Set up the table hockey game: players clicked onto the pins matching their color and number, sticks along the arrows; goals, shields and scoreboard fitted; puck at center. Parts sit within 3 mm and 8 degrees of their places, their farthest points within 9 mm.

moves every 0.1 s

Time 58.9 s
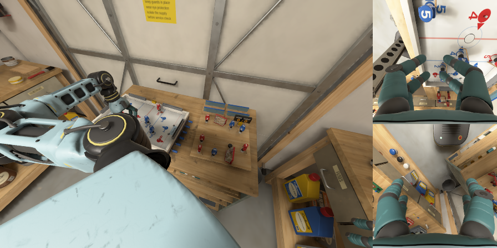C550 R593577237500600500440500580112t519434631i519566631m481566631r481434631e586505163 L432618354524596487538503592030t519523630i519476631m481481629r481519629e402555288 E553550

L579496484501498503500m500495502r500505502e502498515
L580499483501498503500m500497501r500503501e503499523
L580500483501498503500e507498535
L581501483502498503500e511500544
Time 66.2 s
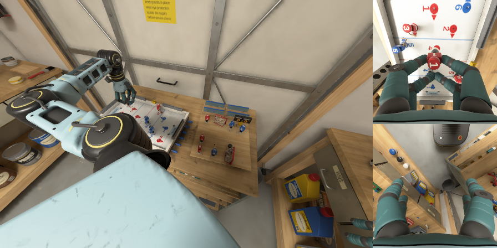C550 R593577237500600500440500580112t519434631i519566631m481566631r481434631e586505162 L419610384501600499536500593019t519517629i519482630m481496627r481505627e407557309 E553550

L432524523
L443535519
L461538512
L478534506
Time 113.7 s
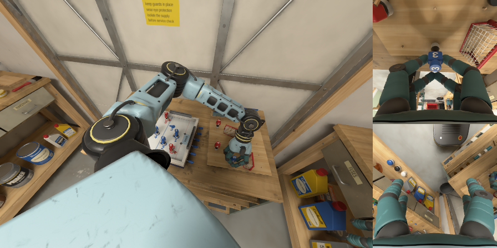C550 R593577236500600500440500580112t519434631i519566631m481566631r481434631e585505162 L554634308494595469598500483019t519518630i519483630m481495626r481505626e488556347 E553550

L496473502501502499500t500469483i500544468m500531475r500469475
L491467506501506499500i500545468m500531476r500469476
L477462516502514498500
L462462528504523497500
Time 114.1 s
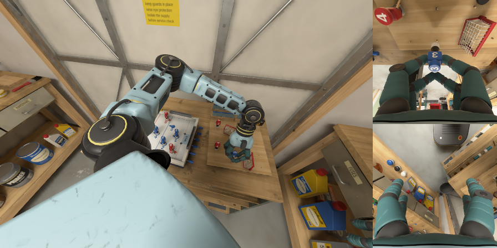C550 R593577236500600500440500580112t519434631i519566631m481566631r481434631e585505162 L551624310494596471597499476019t519517630i519482631m481495626r481505626e484550348 E553550

L448468538505532497500
L440476544505538497500
L436485547505541498500
L435490549504542499500
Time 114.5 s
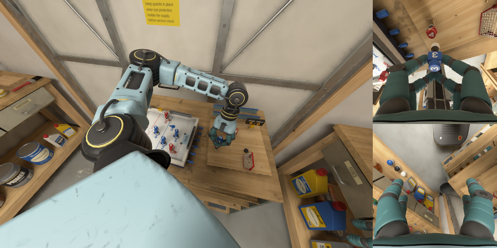C550 R593577236500600500440500580112t519434631i519566631m481566631r481434631e585505162 L533614324489597480580497440019t519517630i519482631m481495626r481505626e465548349 E553550

L434494549504542501500
L434496549504542502500
L433498548503542503500
L433499548502542504500
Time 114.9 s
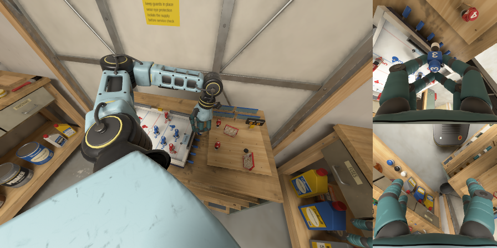C550 R593577236500600500440500580112t519434631i519566631m481566631r481434631e585505162 L511613341482598491542500409019t519517630i519482631m481495626r481505626e444550345 E553550

L433502549501542506500
L434505549501542507500
L437513546500540508500
L443520542500536508500e472508478
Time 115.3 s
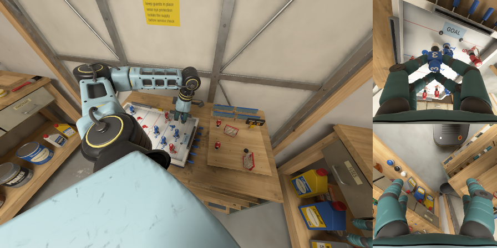C550 R593577236500600500440500580112t519434631i519566631m481566631r481434631e585505162 L489614358475597502495501400019t519517630i519482631m481495626r481505626e429553336 E553550

L458527530500526507500e483506486
L475528517501516504500e492505493
L489520507
L496510502501503501500
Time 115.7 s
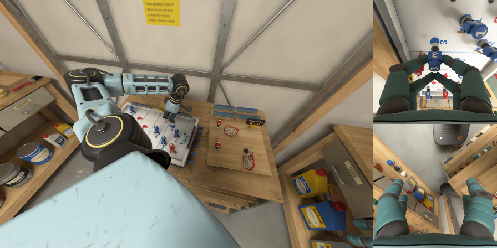C550 R593577237500600500440500580112t519434631i519566631m481566631r481434631e585505162 L478623366471595508473500404019t519517630i519482631m481495626r481505626e425554333 E553550

hold
L499500499
hold
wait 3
L501499498
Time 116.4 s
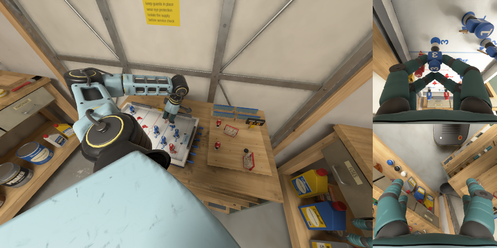C550 R593577237500600500440500580112t519434631i519566631m481566631r481434631e585505162 L477624366471595509471500404019t519517630i519482631m481495626r481505626e425554333 E553550

hold
hold
hold
L499501498501502501500
L499503498502504502500
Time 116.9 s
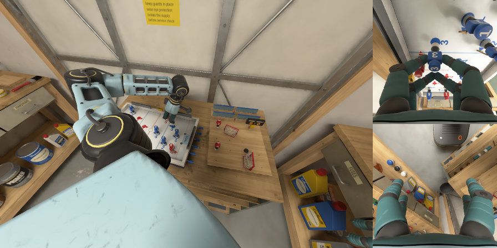C550 R593577237500600500440500580112t519434631i519566631m481566631r481434631e585505162 L478624366471595509471500404019t519517630i519482631m481495626r481505626e425554333 E553550

L499504498503505502500
L499504498
L499504499
L499505499501501500500
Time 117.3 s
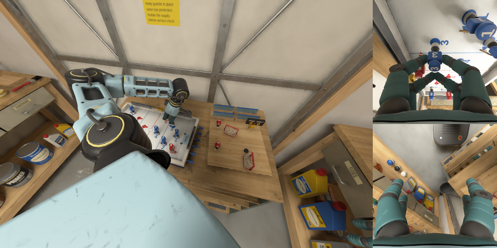C550 R593577237500600500440500580112t519434631i519566631m481566631r481434631e585505162 L477626366469594513467502406019t519517630i519482631m481495626r481505626e425554333 E553550

L499506499
L499508499
L500509499
L500510498t499471484i501545466
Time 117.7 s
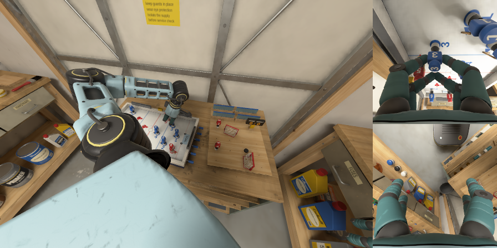C550 R593577237500600500440500580112t519434631i519566631m481566631r481434631e585505162 L477629366469594514466502406019t519517630i519482631m481495626r481505626e425554333 E553550

L500510498
L499511498
L499515499
L498517499499500501500t501470484i500545468
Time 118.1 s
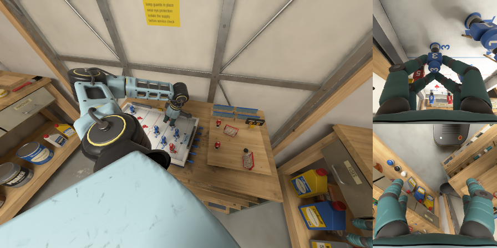C550 R593577237500600500440500580112t519434631i519566631m481566631r481434631e585505163 L478630367470594514466504406018t517517629i519482630m481495626r481505626e426554335 E553550

L498517499
L499515500
L499509500
L499502500
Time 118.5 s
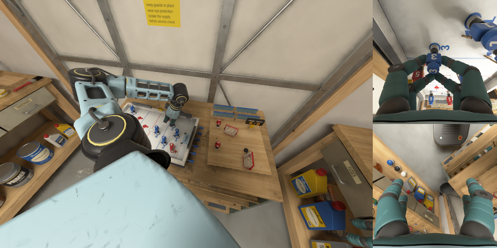C549 R593577237500600500440500580112t519434631i519566631m481566631r481434631e586505164 L478631367471594514466504406018t518516628i519481630m481495626r481505626e426554335 E553550

L499501500
hold
hold
hold
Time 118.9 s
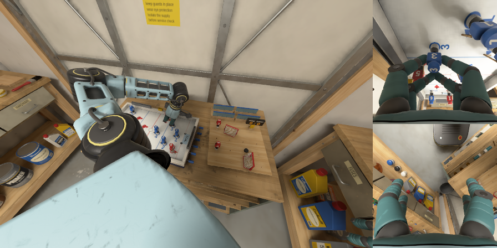C550 R593577237500600500440500580112t519434631i519566631m481566631r481434631e585505163 L477630366470594513466503406019t518516629i519481630m481495626r481505626e426554334 E553550

L500501499t500485494i500527488m500517490r500483490
L500500500t500501500i500501500m500501500r500501500
L500499500t500502500i500498500m500498500r500502500
L500497499t500504500i500496500m500496500r500504500
